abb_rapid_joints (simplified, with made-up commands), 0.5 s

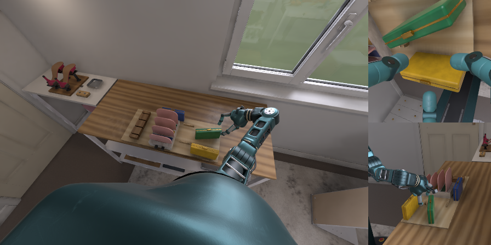R joints 16 41 59 61 -101 126, 554 14 939, -26 43 -87, -52 -82 -25, 55, tips 0 -36 152, 31 18 153, -31 18 153. Torso joints 705. Base. Camera 97 32 1593, 50 26 -83, 45 -89 0
MoveAbsJ [16.0,41.3,58.8,60.9,-100.9,125.7], v10, fine, tool0;
g_MoveTo 55.3;
Set_thumb [0.0,-36.2,152.3];
Set_index [31.1,17.9,152.5];
Set_middle [-31.0,17.9,152.6];
Set_torso [704.7];
Set_base [0.0,0.0,0.0];

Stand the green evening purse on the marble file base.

MoveAbsJ [16.1,40.5,60.8,61.1,-101.5,126.5], v150, fine, tool0;
g_MoveTo 55.6;
Set_index [31.2,17.9,152.5];
Set_middle [-30.2,17.7,152.4];
Set_base [57.8,-0.1,-0.2];
